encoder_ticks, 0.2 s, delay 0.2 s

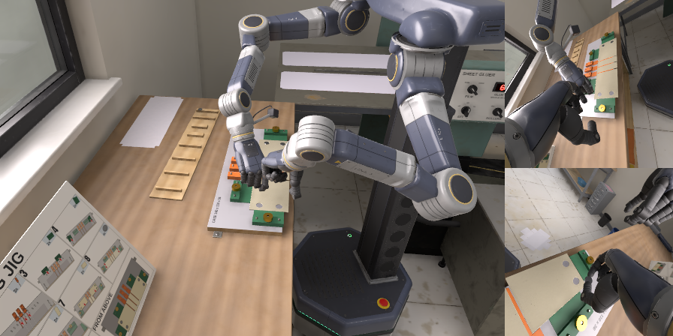R joints -4 81 -105 61 121 -46 -55, 434 168 898, -1 0 -100, -25 97 0, 4, tips 18 33 107, 18 59 108, 7 45 63, -10 43 56, -22 41 52. L joints 80 58 -68 99 93 -97 -60, 390 300 996, 0 0 -100, -25 97 0, 25, tips 16 -19 107, 16 -74 108, 6 -44 74, -10 -40 66, -21 -39 59. Torso joints 621. Base. Camera 589 978 1578, -14 -79 -60, -99 17 1
2003,2965,850,2738,3420,1524,1422,4,18,33,107,18,59,108,7,45,63,-10,43,56,-22,41,52,2954,2703,1277,3178,3106,944,1371,25,16,-19,107,16,-74,108,6,-44,74,-10,-40,66,-21,-39,59,621,0,0,2048

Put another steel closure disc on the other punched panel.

1963,2902,860,2671,3406,1538,1374,0,18,37,104,20,52,105,7,45,64,-10,43,56,-21,41,52,2954,2703,1278,3178,3107,943,1372,25,16,-19,107,16,-75,107,6,-44,74,-10,-40,66,-21,-39,59,621,0,0,2048
